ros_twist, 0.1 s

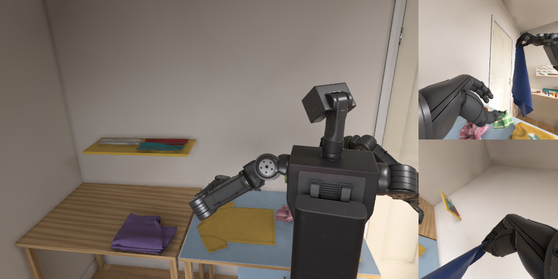R 455 27 1343, 45 54 -71, 30 66 69, 0, tips 9 36 104, 15 41 105, 3 41 106, -11 38 102, -24 40 92. L 381 296 1130, 3 -86 -51, -83 26 -49, 23, tips 13 -21 104, 19 -57 105, 5 -57 105, -8 -34 55, -18 -33 50. Base. Camera -947 55 1906, 87 33 -36, 34 -94 -5

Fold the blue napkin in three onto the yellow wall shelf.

right_twist: {linear: {x: -0.001, y: -0.010, z: 0.038}, angular: {x: -0.07, y: 0.05, z: 0.38}}
right_gripper: {position: 0.000}
right_thumb: {thumb_x: 0.000, thumb_y: 0.000, thumb_z: 0.000}
right_index: {index_x: 0.000, index_y: 0.000, index_z: 0.000}
right_middle: {middle_x: 0.000, middle_y: 0.000, middle_z: 0.000}
right_ring: {ring_x: 0.000, ring_y: 0.000, ring_z: 0.000}
right_little: {little_x: 0.000, little_y: 0.000, little_z: 0.000}
left_twist: {linear: {x: 0.000, y: 0.000, z: 0.000}, angular: {x: 0.00, y: 0.00, z: 0.00}}
left_gripper: {position: 0.026}
left_thumb: {thumb_x: 0.000, thumb_y: 0.000, thumb_z: 0.000}
left_index: {index_x: 0.000, index_y: 0.000, index_z: 0.000}
left_middle: {middle_x: 0.000, middle_y: 0.000, middle_z: 0.000}
left_ring: {ring_x: 0.000, ring_y: 0.004, ring_z: 0.010}
left_little: {little_x: 0.000, little_y: 0.000, little_z: 0.000}
cmd_vel: {linear: {x: 0.000, y: 0.000}, angular: {z: 0.00}}
